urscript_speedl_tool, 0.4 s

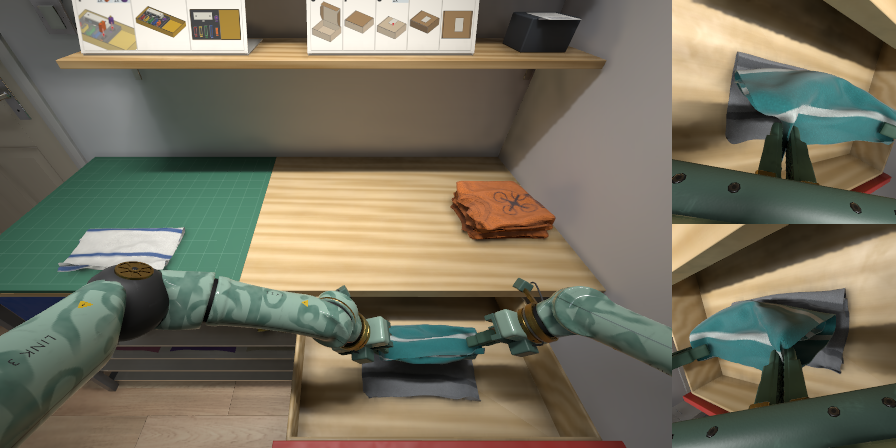R 300 606 276, -51 85 13, 86 50 8, 3. L 98 623 270, 50 85 13, 86 -50 -6, 6. Base. Head 0 43. Camera 1370, 0 68 73, 100 0 0

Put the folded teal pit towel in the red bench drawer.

speedl(in_tool([-0.030, 0.037, 0.061, 0.04, 0.01, 0.06]), a=5) # right
rq_move(244) # right
speedl(in_tool([-0.012, -0.026, 0.043, -0.07, -0.06, 0.05]), a=5) # left
rq_move(240) # left
set_base([0.000, 0.000, 0.000])
set_head([0.00, 0.00])
